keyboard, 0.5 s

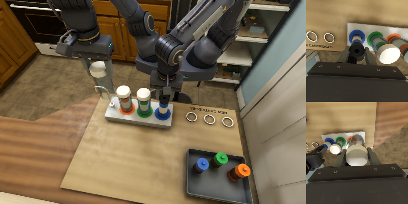R -164 344 361, 0 100 0, -99 0 15, 57. L 50 494 377, 0 100 0, -99 0 16, 42. Base. Camera 660, 1 81 58, 100 -1 0

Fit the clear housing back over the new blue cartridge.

R> x10 L> d1 f8 z16
